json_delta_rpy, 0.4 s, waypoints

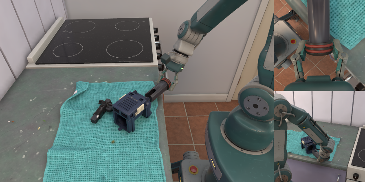R 294 -137 30, 39 33 -86, 79 -61 12, 42. Camera 358 453 507, 5 -76 -65, -100 -5 -3

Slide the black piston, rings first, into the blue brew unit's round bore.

{"arm": {"position": {"x": 44.0, "y": 52.6, "z": -0.3}, "rotation": {"roll": 1.7, "pitch": -1.4, "yaw": 1.8}, "grip": 0.43}}
